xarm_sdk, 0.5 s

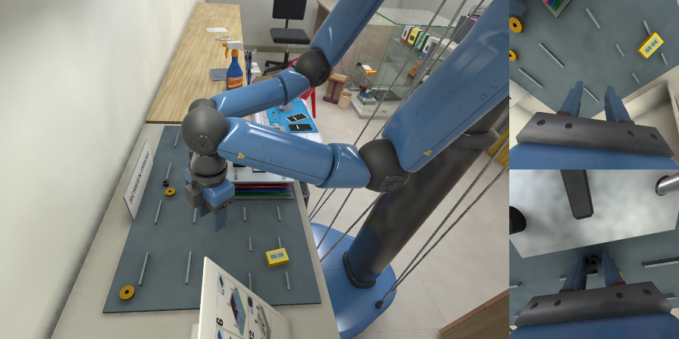R 541 -25 22, 0 0 -100, 0 100 0, 31. L 512 203 128, 0 0 -100, -64 77 0, 42. Base. Camera 470 555 593, -9 -73 -68, -100 6 6
right.set_servo_cartesian([540.9, -24.6, 22.3, -179.9, 0.0, -179.9])
right.set_gripper_position(282)
left.set_servo_cartesian([511.6, 203.4, 127.9, 179.9, -0.1, -140.2])
left.set_gripper_position(377)
base.move(0.0, 0.0, 0.0)

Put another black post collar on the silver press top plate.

right.set_servo_cartesian([540.9, -24.6, 21.5, -180.0, 0.1, -179.9])
right.set_gripper_position(114)
left.set_servo_cartesian([511.5, 203.4, 127.9, 179.9, -0.1, -140.2])
base.move(0.0, -0.2, 0.0)
